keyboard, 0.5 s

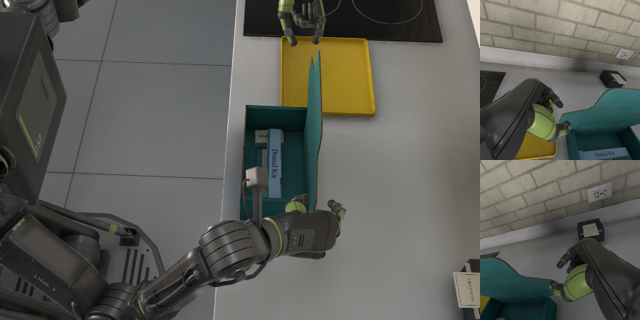R 131 828 513, 21 57 79, 97 0 -25, 15, tips 15 25 124, 15 68 125, 7 43 74, -10 40 66, -22 39 59. L 130 817 885, 10 66 -74, -99 1 -13, 16, tips 15 -25 124, 15 -68 126, 6 -43 74, -10 -40 66, -22 -39 59. Base. Camera 1023, 0 81 59, 100 0 0

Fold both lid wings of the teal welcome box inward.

L> d17 f6 w11 k5 q1 x1
